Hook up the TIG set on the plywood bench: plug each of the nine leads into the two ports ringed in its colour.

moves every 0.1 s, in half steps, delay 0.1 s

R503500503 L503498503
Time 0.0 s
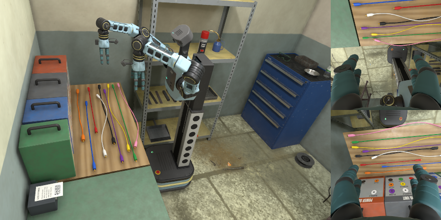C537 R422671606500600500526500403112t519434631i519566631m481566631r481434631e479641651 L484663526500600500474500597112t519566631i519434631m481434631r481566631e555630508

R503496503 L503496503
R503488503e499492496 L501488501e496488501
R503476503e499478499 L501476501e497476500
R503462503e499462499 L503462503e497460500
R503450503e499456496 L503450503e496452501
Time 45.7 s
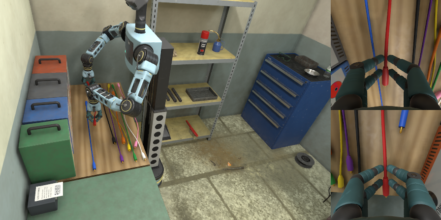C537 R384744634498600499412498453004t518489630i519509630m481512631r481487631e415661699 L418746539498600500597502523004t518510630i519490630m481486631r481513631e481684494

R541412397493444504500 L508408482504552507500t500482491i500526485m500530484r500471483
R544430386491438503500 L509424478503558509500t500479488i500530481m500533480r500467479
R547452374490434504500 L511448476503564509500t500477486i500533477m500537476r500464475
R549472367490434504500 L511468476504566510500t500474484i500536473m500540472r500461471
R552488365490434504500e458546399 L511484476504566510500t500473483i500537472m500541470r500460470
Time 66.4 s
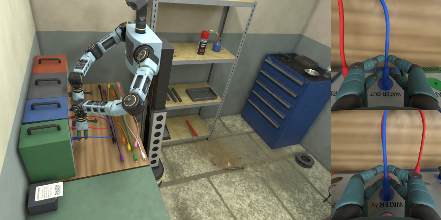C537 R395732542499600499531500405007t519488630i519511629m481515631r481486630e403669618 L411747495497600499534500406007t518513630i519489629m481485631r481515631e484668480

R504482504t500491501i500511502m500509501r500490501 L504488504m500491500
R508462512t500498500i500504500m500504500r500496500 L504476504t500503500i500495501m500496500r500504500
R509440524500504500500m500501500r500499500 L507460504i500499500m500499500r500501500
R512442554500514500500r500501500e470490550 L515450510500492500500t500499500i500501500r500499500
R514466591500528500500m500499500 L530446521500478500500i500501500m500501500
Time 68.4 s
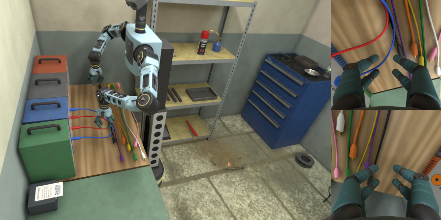C537 R400734631498600503420500441029t519477631i519522631m481523631r481477631e414660699 L441737514500600494600500500029t518523631i519477631m481477631r481523631e502662476

R506522615501540501500 L547508530500452500500
R507518592501530501500 L539508524500462500500
R505512564501520499500 L528506518500474500500
R503508538501510499500 L517504509500484500500
hold
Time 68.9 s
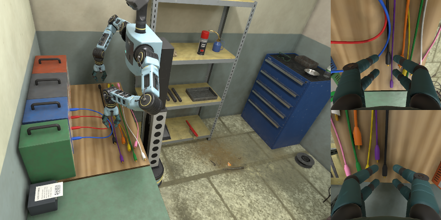C537 R401739652498600504407500463029t519477631i519522631m481523631r481477631e423643710 L449739520502600494595500531029t518523631i519477631m481477631r481523631e505662477

R503500506501502501500 L504500502
hold
hold
R503500500
hold
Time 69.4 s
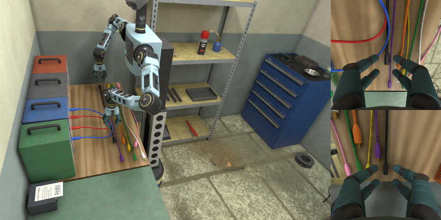C537 R401739653498600505407500464029t519477631i519522631m481523631r481477631e424642711 L450739520502600495594500533029t518523631i519477631m481477631r481523631e506662477

hold
R501500499 L500500497
L500500497
R501500499
hold
hold
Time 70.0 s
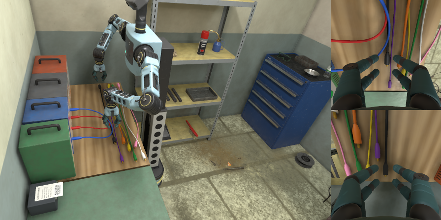C537 R401739653498600505407500464029t519477631i519522631m481523631r481477631e424642711 L450739520502600495594500533029t518523631i519477631m481477631r481523631e506662477

hold
R503502500 L504506496
R501506501 L507512490
R501514501 L512524481500502500500
R501522501 L518534472
R500530503499502499500 L523546463501504501500
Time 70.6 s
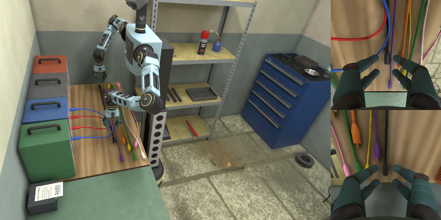C537 R401741653498600505407500464029t519477631i519522631m481523631r481477631e424643711 L451742518502600494595500532029t518523631i519477631m481477631r481523631e506662477

R500538503 L524556458
R498546504 L520566468
R500554506 L512570481500502500500
R498556507500502500500 L504566496
R498554507 L497554503
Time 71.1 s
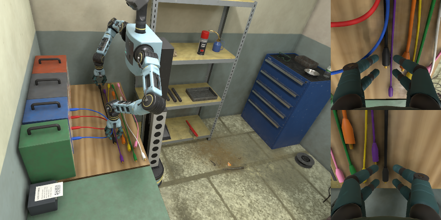C537 R401751654499600504406501465029t519477631i519522631m481523631r481477631e422649709 L454756511502600495595500531029t518523631i519477631m481477631r481523631e509662477

R498546504 L486536502
R501538501 L475522499
R501530501 L470510503
R503524500 L471506510
R501518501 L481506523
